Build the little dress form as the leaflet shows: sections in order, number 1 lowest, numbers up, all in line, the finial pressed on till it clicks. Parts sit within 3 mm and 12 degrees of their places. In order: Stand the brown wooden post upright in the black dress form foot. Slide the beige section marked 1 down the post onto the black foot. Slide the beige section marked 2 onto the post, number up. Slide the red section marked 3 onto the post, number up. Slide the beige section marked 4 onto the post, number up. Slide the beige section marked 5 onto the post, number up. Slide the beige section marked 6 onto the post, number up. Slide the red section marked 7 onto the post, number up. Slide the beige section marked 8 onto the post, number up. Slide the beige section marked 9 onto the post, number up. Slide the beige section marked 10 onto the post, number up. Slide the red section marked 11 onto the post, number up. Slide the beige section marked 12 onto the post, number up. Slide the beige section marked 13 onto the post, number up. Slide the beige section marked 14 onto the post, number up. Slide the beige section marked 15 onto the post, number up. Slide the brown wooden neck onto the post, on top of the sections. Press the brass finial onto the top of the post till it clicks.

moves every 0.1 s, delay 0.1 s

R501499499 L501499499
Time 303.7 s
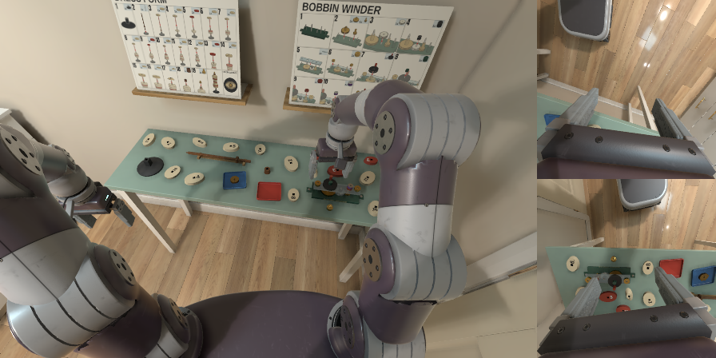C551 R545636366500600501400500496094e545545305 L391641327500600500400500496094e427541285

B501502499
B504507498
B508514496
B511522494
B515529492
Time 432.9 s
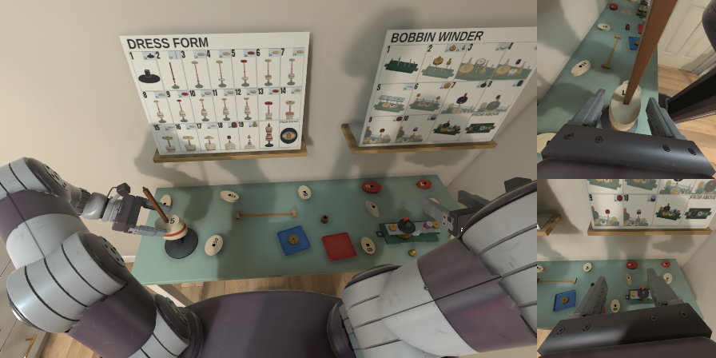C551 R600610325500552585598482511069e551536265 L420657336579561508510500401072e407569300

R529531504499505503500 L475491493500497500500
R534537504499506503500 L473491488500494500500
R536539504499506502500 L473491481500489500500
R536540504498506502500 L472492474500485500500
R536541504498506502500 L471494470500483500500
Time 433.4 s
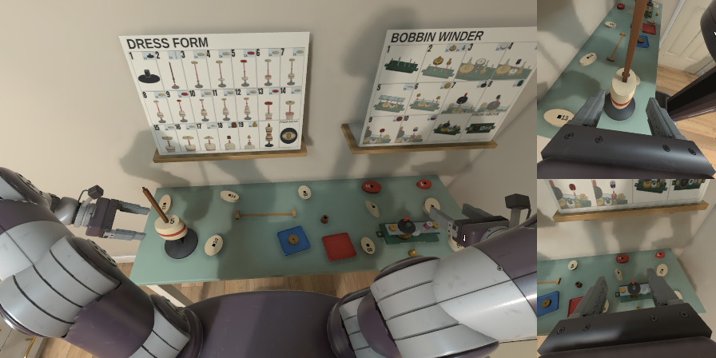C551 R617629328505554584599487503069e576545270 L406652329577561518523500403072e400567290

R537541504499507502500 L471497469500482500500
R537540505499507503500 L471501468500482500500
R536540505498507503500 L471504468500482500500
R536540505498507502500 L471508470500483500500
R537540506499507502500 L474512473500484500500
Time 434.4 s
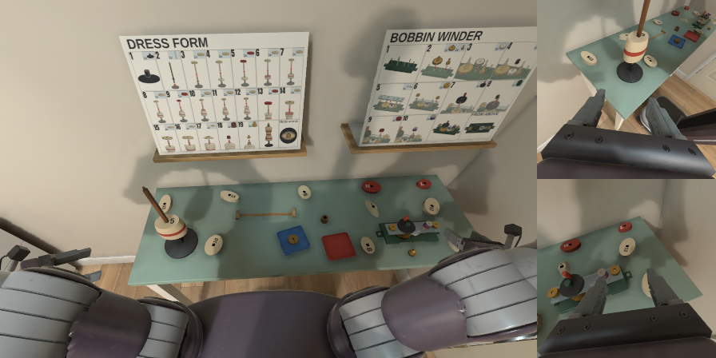C551 R657674335515559579598498482069e612586280 L382657305559560554567501426072e391569267

R525526504499505501500
R518518502
R511511501500503500500
R505504500
hold
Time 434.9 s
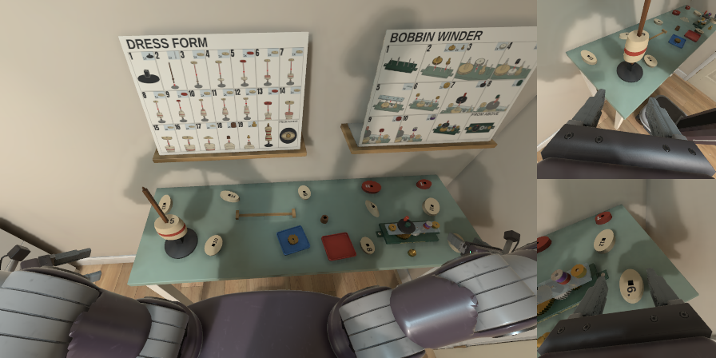C551 R667686336519560578597501476069e616596281 L382656305559560554568501426072e391569267

hold
hold
hold
R501502501
R501506503
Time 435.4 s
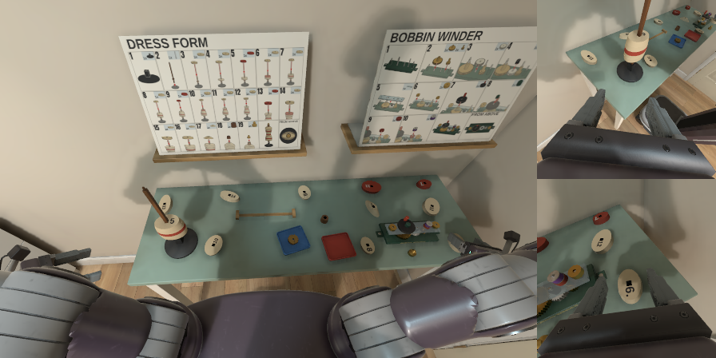C551 R668686336519560578597500476069e616597281 L382657305559560554568501426072e392569267

R502509505
R503510506
R502510505500499500500
R501506504
R500503502
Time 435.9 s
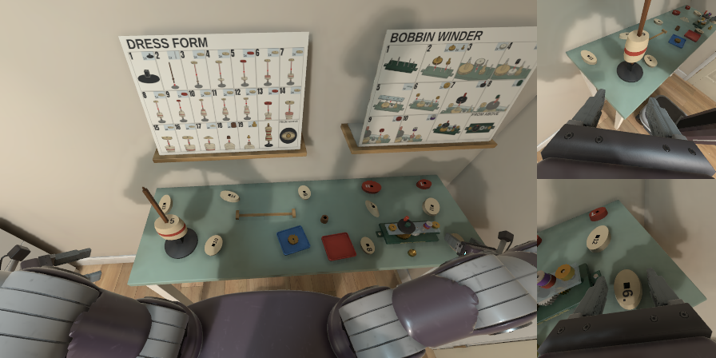C551 R669691339518560578597500477069e617603283 L382656305559560554567501426072e391569267

hold
hold
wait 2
R500499500500500500475
hold
hold
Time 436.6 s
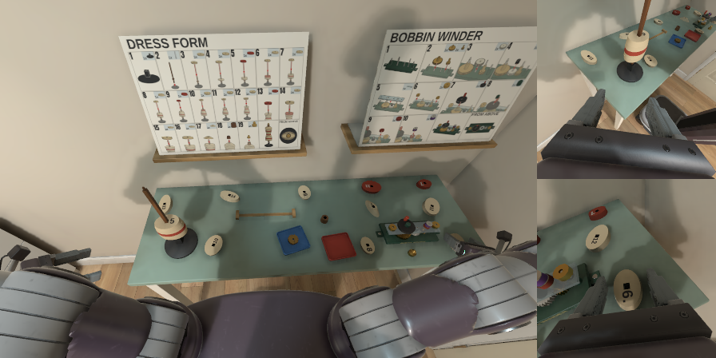C551 R669692339519560578597500477051e617603283 L382657305559560554568501426072e391569267

hold
hold
R499499499500500500495
hold
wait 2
R500496500
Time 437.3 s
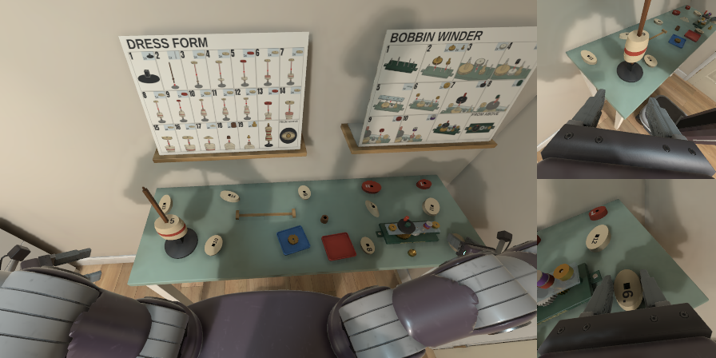C551 R669692339519560578597500477048e617603283 L382657305559560554568501426072e391569267

R499491500
R494482500500499500500
R488474500500497500500
R478467499500495500500e493464499 Le501500500
R468464498500493500500
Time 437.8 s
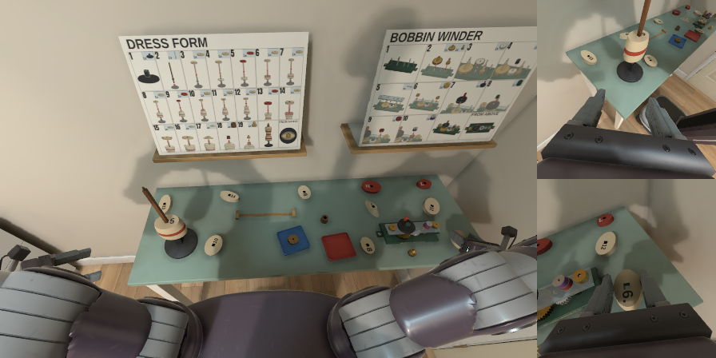C551 R663681339516560578598500480048e614591282 L382657305559560554568501426072e392570267

R461463498500491500500
R457465498500489501500
R454468498500488501500
R452471497500488501500
R449474497500488501500
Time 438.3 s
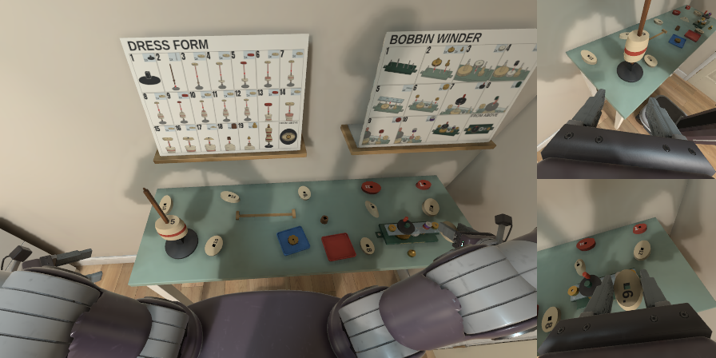C551 R640664337503560580600499498048e604571281 L382658305558560554568501426072e392570267

R447478497500487501500
R446482497501487501500
R445485496501487501500
R444487496500486501500
R444490496500486501500
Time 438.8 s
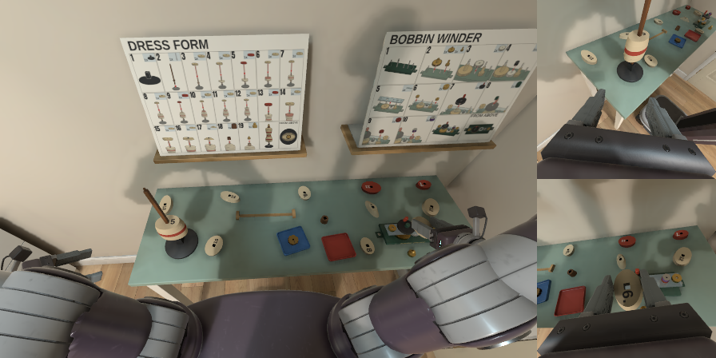C551 R610654336484560578598499520048e591558280 L382658305558560554568501426072e392570267

R444493496500486501500
R443495496500486501500
R443496495500487501500
R443497495500487501500
R443498495500486501500
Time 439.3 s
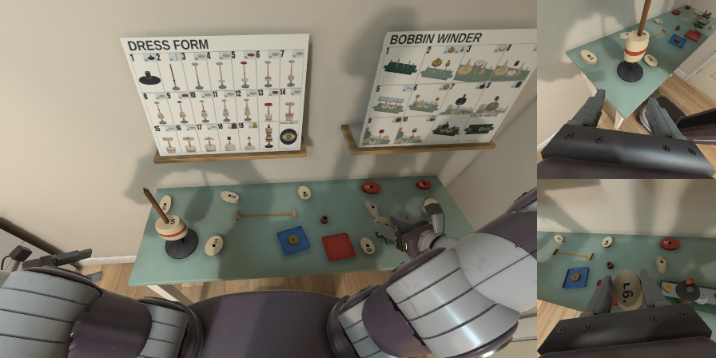C551 R579652334466561572590499543048e579552281 L382658305558560554568501426072e392570267

R444497494500486501500
R445494494500487501500
R445490494500487501500
R446486494500487501500
R448484494500487501500
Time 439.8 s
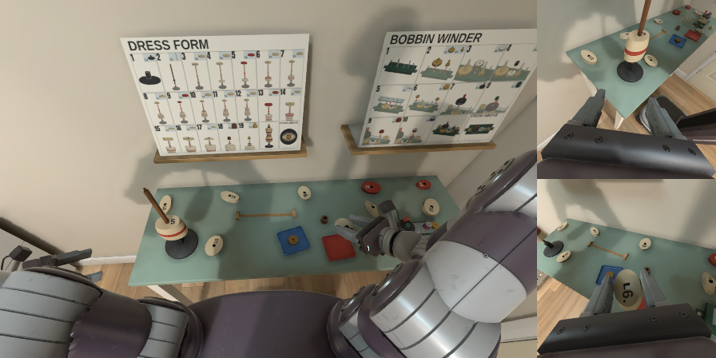C551 R548648331450561562578500563048e564547282 L382658305558560554568501426072e392570267

R448483494500487501500
R448482494500487501500
R448482494501487501500
R449482494501487501500
R449482494500488501500
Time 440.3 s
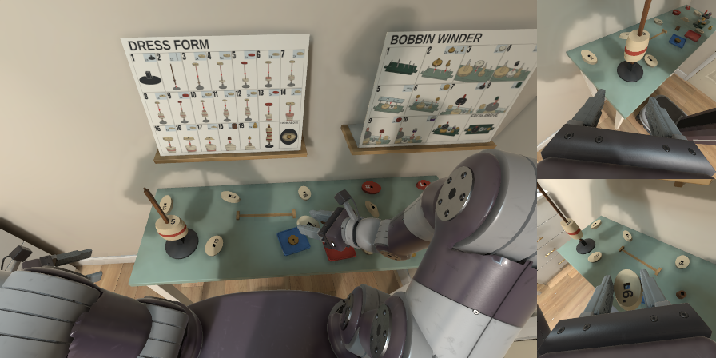C551 R519639328437561548561499579048e548541274 L382658305559560554568501426072e392570267

R449482494500488501500
R449482495500487501500
R449482495500487501500
R449481494500487501500
R449481494500488502500
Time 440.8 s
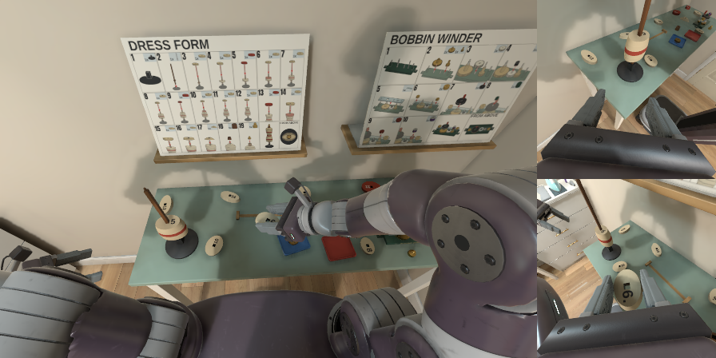C551 R493630326429561534543500590048e544538269 L382658305559560554568501426072e392570267

R449481494500488502500
R449481494500487501500
R449482494500487501500
R449482495500488501500
R449481495500488501500
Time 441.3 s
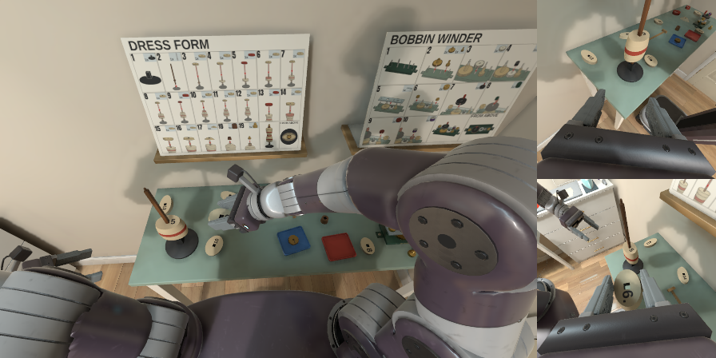C551 R461620322423561515519500598048e536536274 L382658305559560554568501426072e392570267

R449481494500488502500
R450481494500488502500
R450481494500488501500
R453482495500488501500
R459484496500490501500
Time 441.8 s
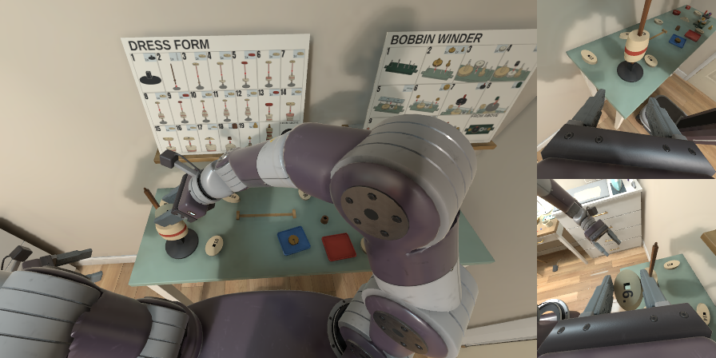C551 R434611319421561497497500600048e523538282 L382658305559560554568501426072e393570267

R470488497500493502500
R482492497500496502500
R492495498500498501500
hold
hold
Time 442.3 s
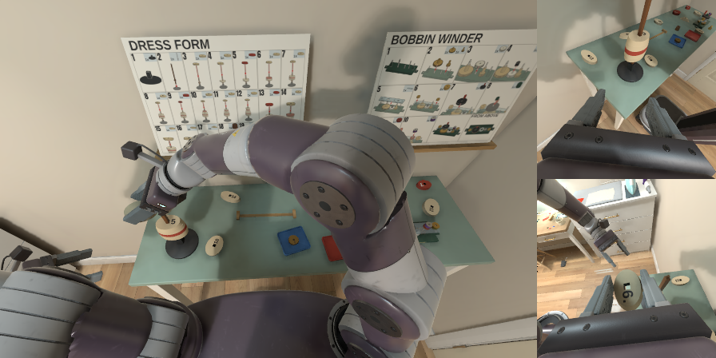C551 R424607318421560491489500599048e518541285 L382658305559560554568501426072e393570267

hold
hold
hold
R502498499
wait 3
R500500505
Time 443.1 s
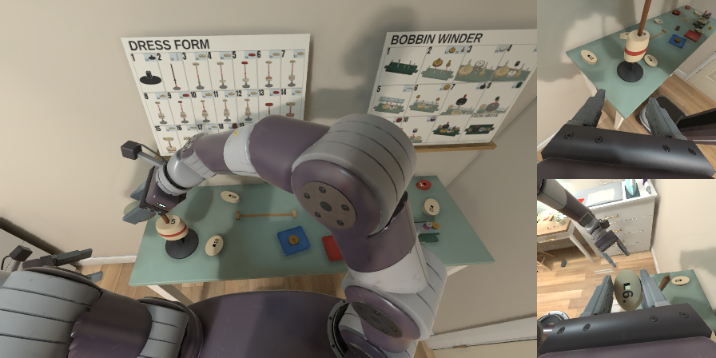C551 R424607318421560491489500599048e518540285 L382658305559560554568501426072e393570267

R498500511
R496500520
R494500529
R493500532501501500500
R493501531
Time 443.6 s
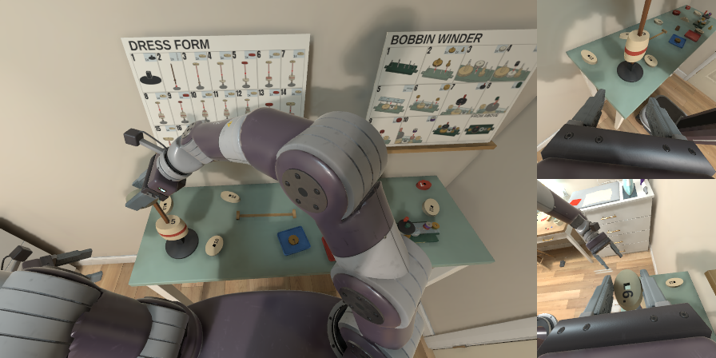C551 R421608330421561491489500599048e514545292 L382658305559560554568501426072e393570267

R495502523
R498503514500501501500
R499502506
hold
R501500499
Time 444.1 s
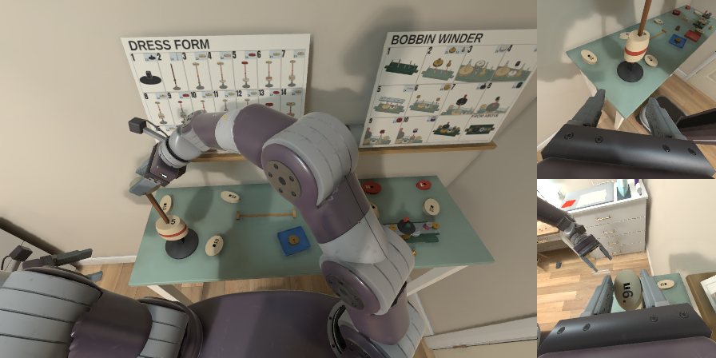C551 R419609338421561492490500599048e511548297 L382658305559560554568501426072e393570267

hold
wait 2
R501500499
R501501498
R500503498
R501504498
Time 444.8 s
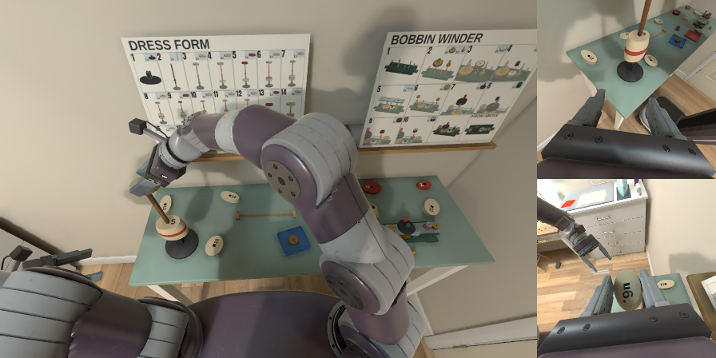C551 R419610337421561492490500599048e511549297 L382658305559560554568501426072e393570267

R501504499
R501503499
R501503499
R500503499
R500502499
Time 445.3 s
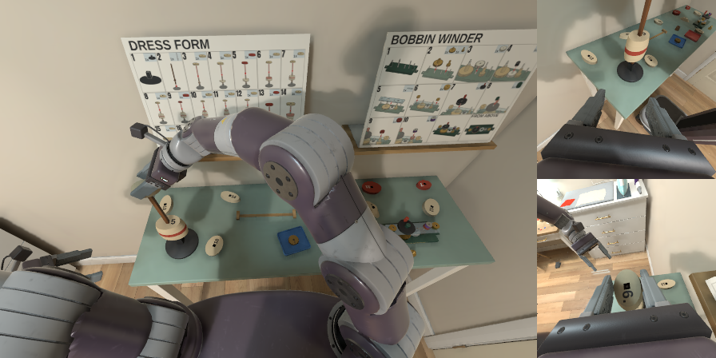C551 R419612337421561492490500599048e510549298 L382658305559560554568501426072e393570267

R501503499
hold
R501499500500500500500
hold
hold
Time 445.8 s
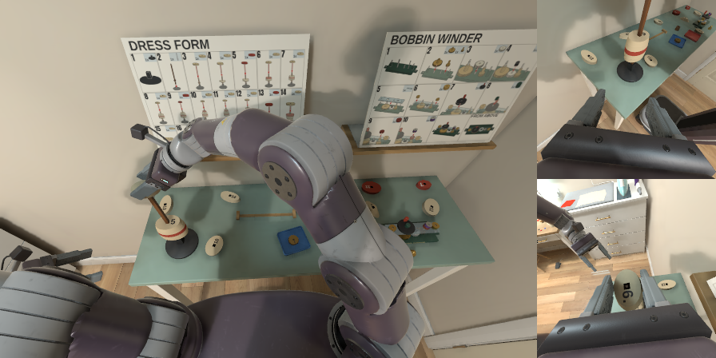C551 R418612337420560492490500599048e510550298 L382658305559560554568501426072e393570267

hold
hold
hold
R502498499500500499500
R502497499
R502497499
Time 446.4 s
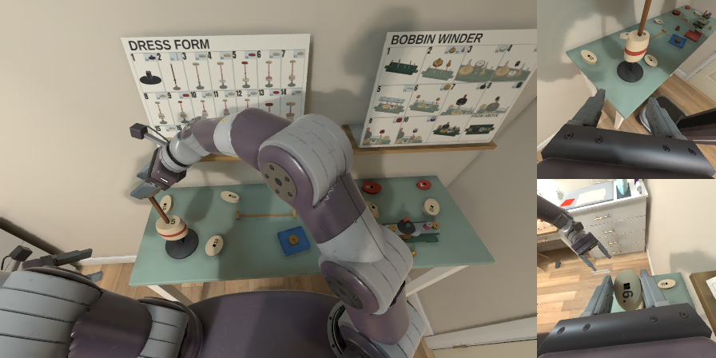C551 R419612337421561492490500599048e510549298 L382658305559560554568501426072e393570267

hold
hold
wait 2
R500499499
hold
R501500499
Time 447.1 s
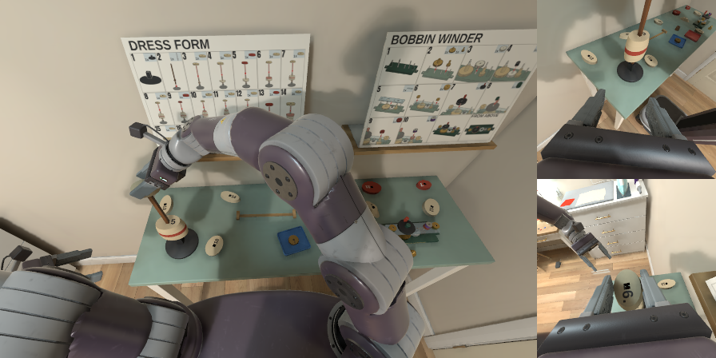C551 R419612337421561492490500599048e510549298 L382658305559560554568501426072e393570267

R501501499500500501500
R501501499
R501501499
R501501499
R501501499
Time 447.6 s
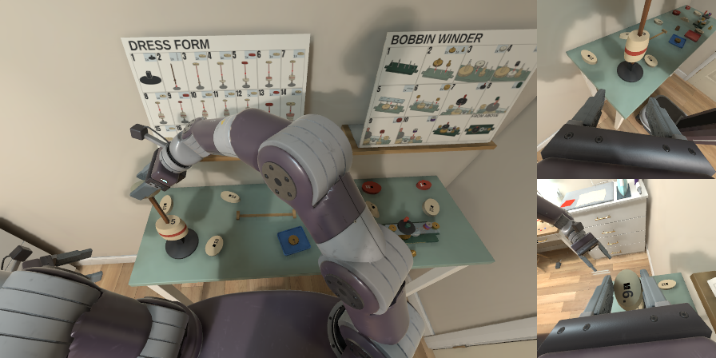C551 R418613337421560492490500599048e510550298 L382658305559560554568501426072e393570267

R502501499
R502501499
hold
hold
hold
R501506500
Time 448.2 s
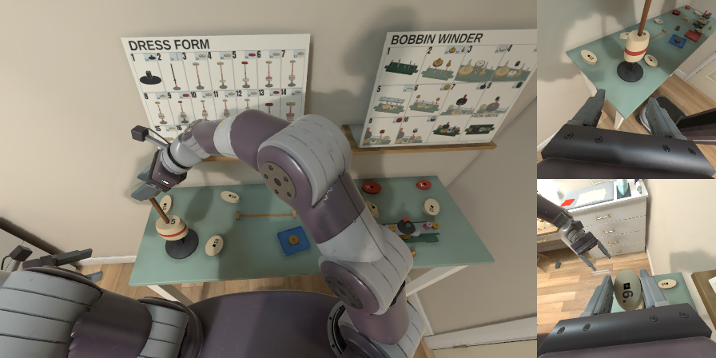C551 R419613337421560492490500599048e510550298 L382658305559560554568501426072e393570267

R501514500
R501526499
R501536499
R501542499
R502545500
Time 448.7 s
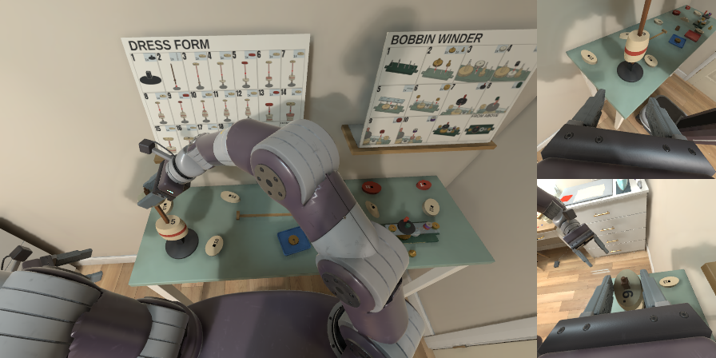C551 R418627337421560492490500599048e505556302 L382658305559560554568501426072e393570267

R502545500
R502543499
R502536499
R502528499
R501516499
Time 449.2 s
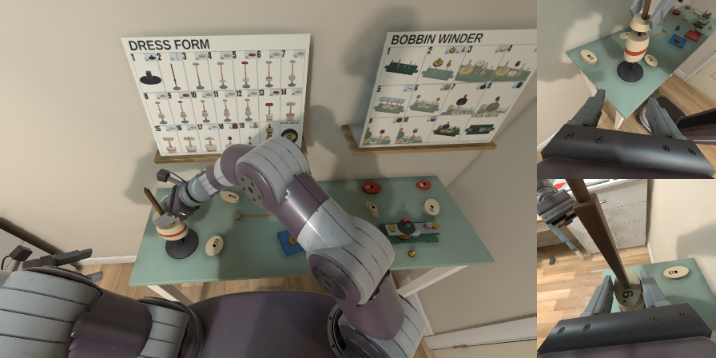C551 R418650337421560492490500599048e500568308 L382658305559560554568501426072e393570267

R501506499
hold
hold
R501501500
hold
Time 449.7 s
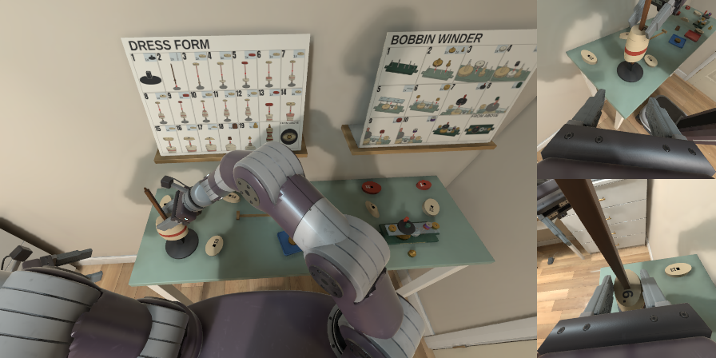C551 R418653337420560492490500599048e499569309 L382658305559560554568501426072e393570267

hold
R501499500500500500500
hold
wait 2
R501499499500500500519
hold
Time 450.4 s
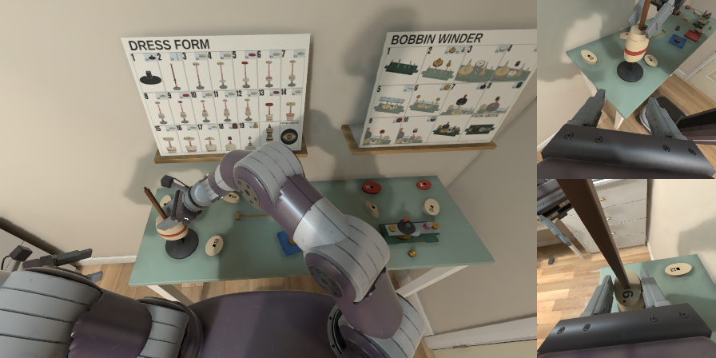C551 R418653338420560492490501599048e499569309 L382658305559560554568501426072e393570267

hold
hold
R501499499
hold
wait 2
R505498500501500500500
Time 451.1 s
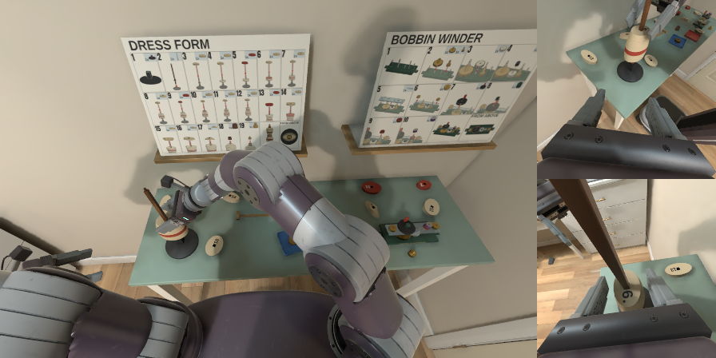C551 R418653337421560491490501599067e499569309 L382658305559560554568501426072e393570267

R511497500
R519494501
R524491502
R529487506500501500500
R533484511501502500500
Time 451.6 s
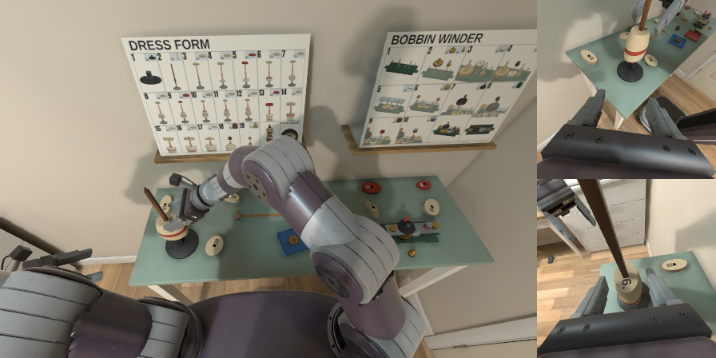C551 R427650339420560492490500600067e506564308 L382658305559560554567501426072e393570267

R536479516501503501500
R539475520502505502500
R542474521502506502500
R544474520502506501500
R545474517502506501500
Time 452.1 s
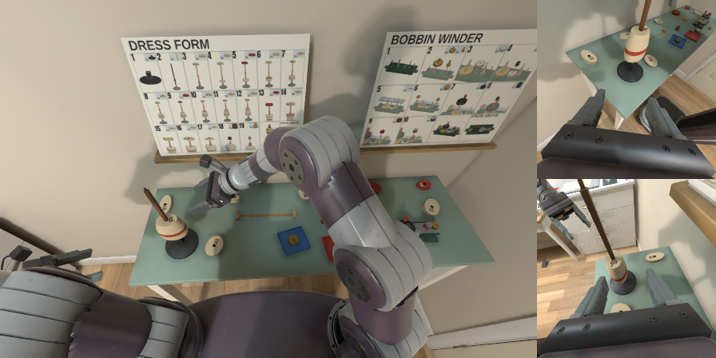C551 R448638349418558502500496600067e521553307 L382658305559560554567501426072e393570267

R546474514502506502500
R547475511503506501500
R548475507503506501500
R549475503503507501500
R550476500503507501500
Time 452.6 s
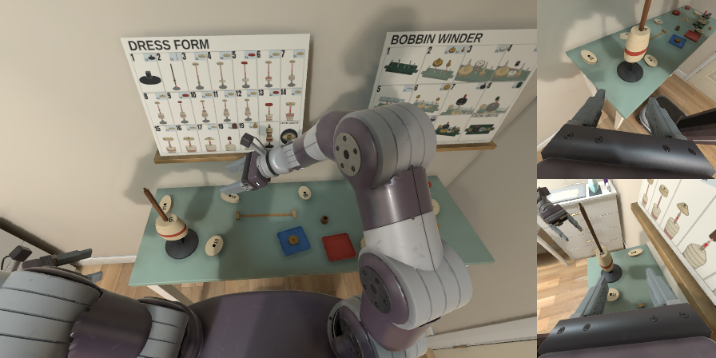C551 R474624355418555515512491599067e537544297 L382658305559560554567501426072e392570267

R550478495502507500500
R549479491502508500500
R548480487503508500500
R547481483503508500500
R545483479503508499500e506487463 Le501500500
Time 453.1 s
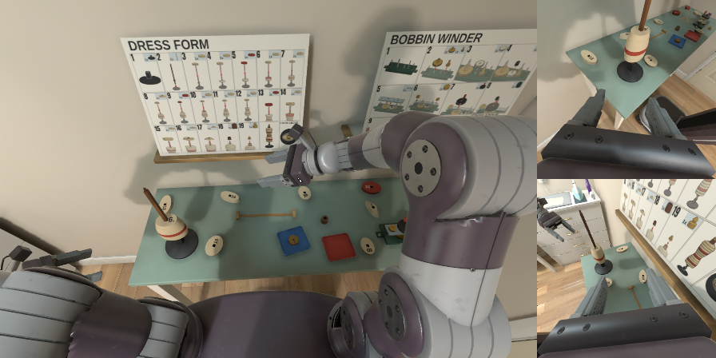C551 R501613350421553530527486595067e546537279 L382658305559560554567501426072e392570267

R540486477503508499500
R530490480502507499500
R519495486501504499500
R509497494
R503499499500500500500
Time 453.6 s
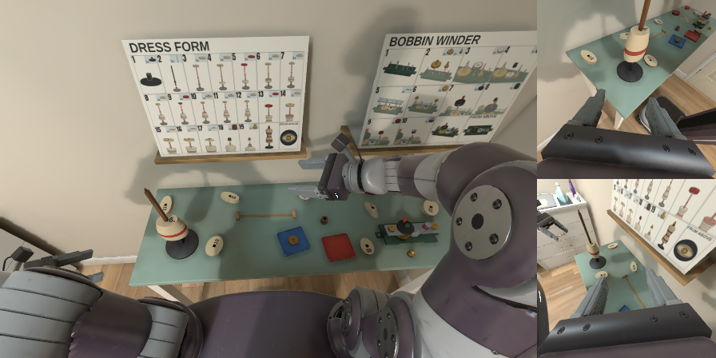C551 R517608341425552542538481590067e545535266 L382659305559560554567501426072e392571267

hold
R502500500
hold
B500496500
B500489500
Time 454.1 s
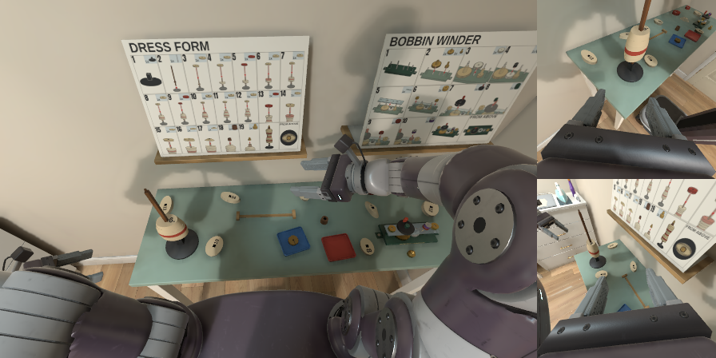C551 R517608341425552542538481590067e545535266 L382659305559560554568501426072e392571267

B500481500
B500473500
B500465500
B500458500
B500453500
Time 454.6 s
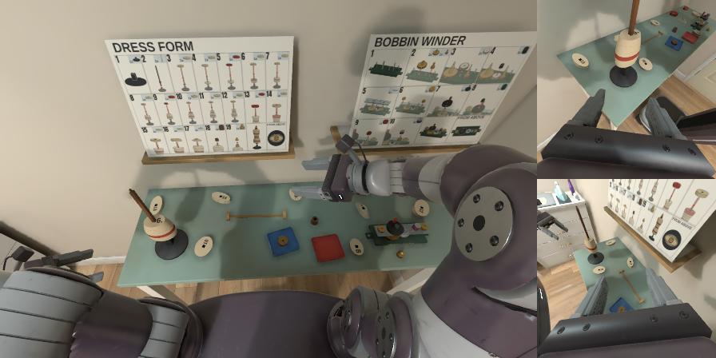C551 R518608341425552542538481590067e549535266 L383659305559560554567501426072e396571267

B500447499
B500442499
B500438500
B501435500
B501432499
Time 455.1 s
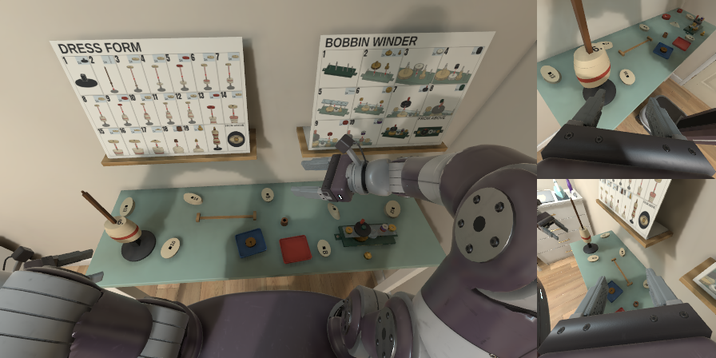C551 R518608341425552542538481590067e550535266 L382659305559560554567501426072e397571268

B500430499
B500430500
B500431500
B500432500
B500434500
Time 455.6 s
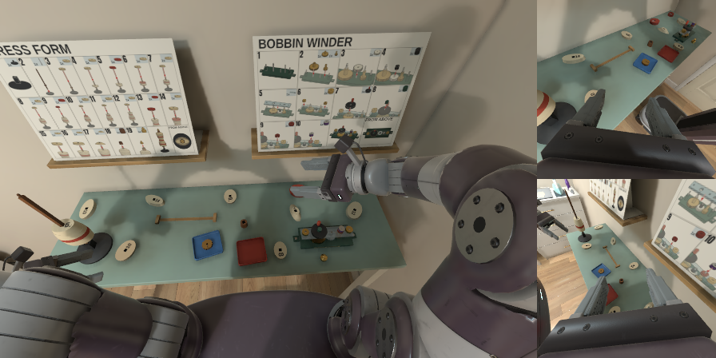C551 R517608341425552542538481591067e549535266 L382659305559560554567501426072e396571267

B500437499
B500441499
B500446500
B500452500
B500458500
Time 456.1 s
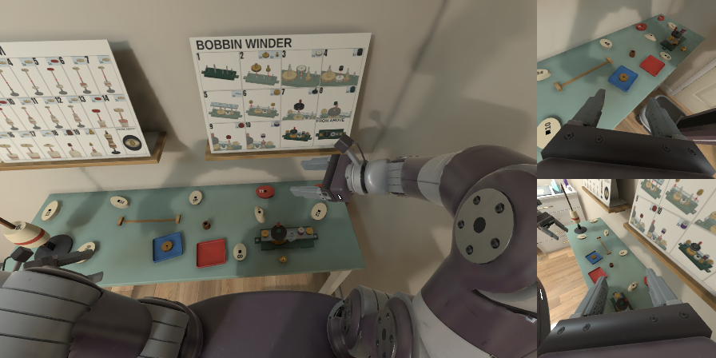C551 R517608341425551542538481591067e547535266 L382658305558560554568501426072e394571267

B501465500
B501472500
B500479499
B500487499
hold
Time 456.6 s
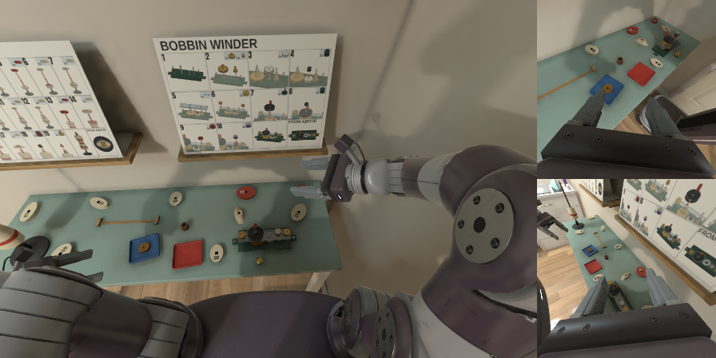C551 R517608341425551542538481591067e545535266 L382658305558560554568501426072e392571267

hold
hold
hold
hold
hold
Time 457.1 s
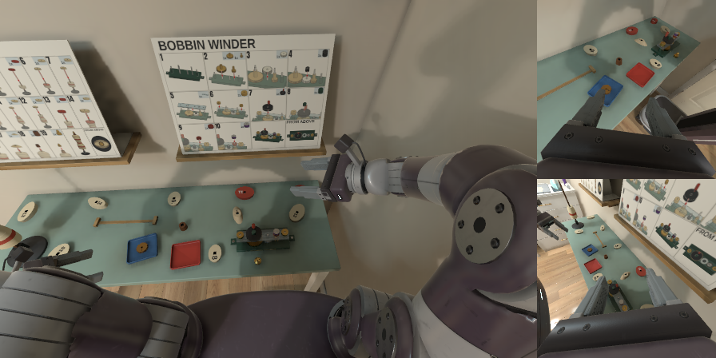C551 R517608341425552542538481591067e546535266 L382659305559560554568501426072e393571267

L508499503500500500486
L516501507
L524503513500500501500
L531505518
L539506522500501500500
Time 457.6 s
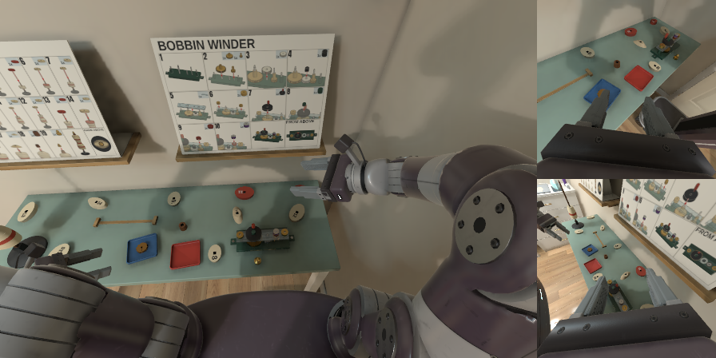C551 R517608341425552542538481590067e546535266 L390660309558561554567501426058e397569271

L544507526500502500500
L546508528501502500500
L546508527501502499500
L546508527500502499500
L546508527500502500500
